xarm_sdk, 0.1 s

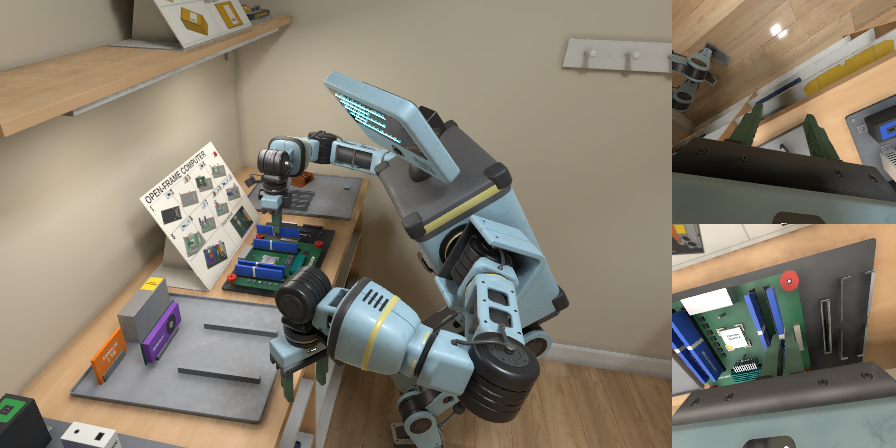R 496 -203 89, -1 -1 -100, -34 -94 1, 5. L 459 411 112, 0 0 -100, 89 46 1, 58. Base. Camera 492 1002 786, -12 -86 -50, -99 13 2
right.set_servo_cartesian([495.9, -202.7, 89.3, 179.4, 0.2, -19.6])
right.set_gripper_position(40)
left.set_servo_cartesian([458.8, 411.4, 112.0, 179.7, 0.0, 117.5])
left.set_gripper_position(445)
base.move(0.0, 0.0, 0.0)

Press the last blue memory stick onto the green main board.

right.set_servo_cartesian([499.0, -191.8, 73.3, 179.6, 0.2, -19.8])
right.set_gripper_position(2)
left.set_servo_cartesian([458.9, 411.2, 112.5, 179.7, 0.0, 117.5])
base.move(-0.1, -0.1, 0.0)
